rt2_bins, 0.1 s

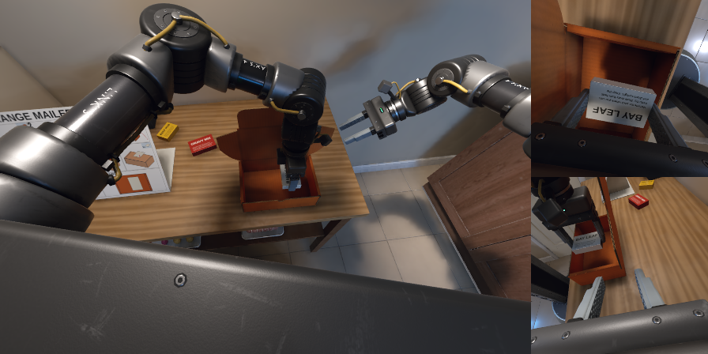R 586 -169 973, -21 78 -59, 97 24 -2, 46. L 458 -17 905, -1 0 -100, -98 -21 1, 84. Base. Head 8 60. Camera 116 9 1475, 49 7 -87, 14 -99 0

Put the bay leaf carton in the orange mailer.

0 128 128 128 128 128 128 149 131 123 112 128 128 129 67 128 128 128 128 128
